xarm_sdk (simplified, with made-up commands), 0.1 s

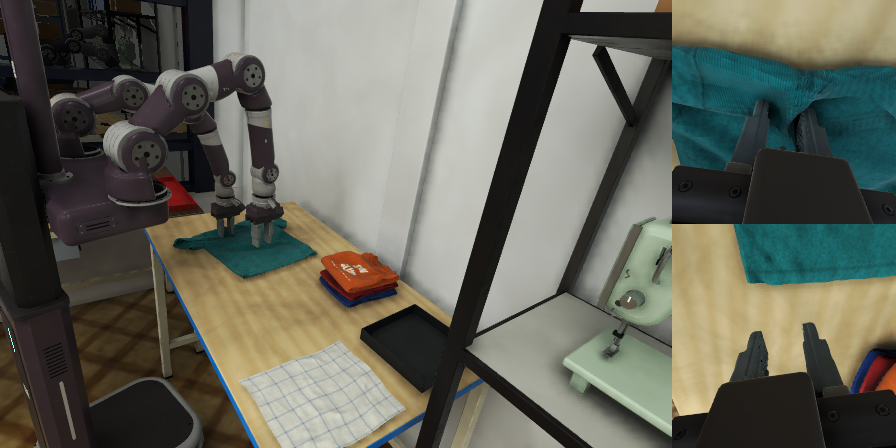R 405 -210 141, 0 0 -100, 100 -1 0, 35. L 486 99 21, 1 0 -100, 99 -11 1, 29. Base. Camera -302 -1049 711, 72 56 -41, 65 -75 11
right.set_servo_cartesian([405.2, -209.7, 141.5, -179.8, 0.0, 89.5])
right.set_gripper_position(319)
left.set_servo_cartesian([485.8, 99.3, 21.0, 179.5, -0.1, 83.5])
left.set_gripper_position(261)
base.move(0.0, 0.0, 0.0)

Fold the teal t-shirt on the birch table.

right.set_servo_cartesian([405.3, -209.5, 141.4, -179.8, 0.0, 89.5])
left.set_servo_cartesian([485.6, 98.9, 20.5, 179.4, -0.1, 83.5])
